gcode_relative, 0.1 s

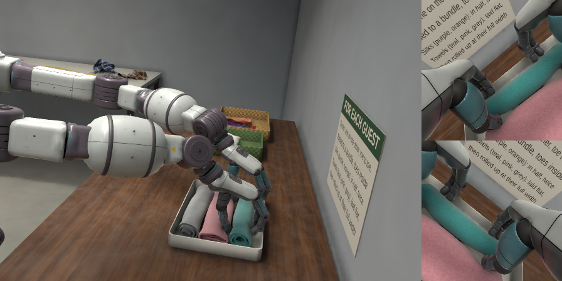R 1097 -135 842, 14 -2 -99, 98 12 14, 48, tips 21 23 153, 30 93 155, 6 92 154. L 1104 31 844, 14 -1 -99, -97 19 -14, 48, tips 21 -24 153, 30 -92 155, 6 -92 155. Base. Camera 1093 -1069 1402, -10 94 -33, 99 14 9

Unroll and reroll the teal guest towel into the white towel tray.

T1 G91 G1 X0.1 Y0.0 Z0.6 A0.0 B0.0 C0.0 S48.3
T2 G91 G1 X-0.3 Y-0.2 Z0.9 A0.0 B0.0 C0.0 S48.4
